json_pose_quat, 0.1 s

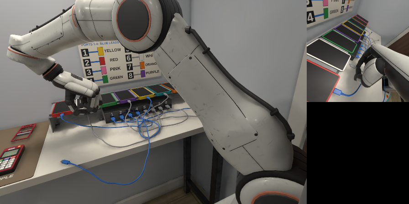R 607 286 72, 13 5 -99, -1 -100 -6, 0, tips 22 58 155, 26 76 157, 9 64 88, -14 62 79, -32 60 71. Base. Camera -71 268 343, 87 -34 -36, -39 -92 -7
{"arm": {"position": [0.607, 0.286, 0.072], "rotation": [0.028, -0.997, 0.008, -0.066], "gripper": 0.000, "thumb": [0.022, 0.058, 0.155], "index": [0.026, 0.076, 0.157], "middle": [0.009, 0.064, 0.088], "ring": [-0.014, 0.062, 0.079], "little": [-0.032, 0.060, 0.071]}, "base": [0.000, 0.000, 0.000]}

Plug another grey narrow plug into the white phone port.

{"arm": {"position": [0.611, 0.287, 0.072], "rotation": [0.009, -0.998, 0.007, -0.066], "thumb": [0.025, 0.067, 0.150], "index": [0.028, 0.067, 0.152], "ring": [-0.015, 0.062, 0.078], "little": [-0.031, 0.060, 0.071]}}
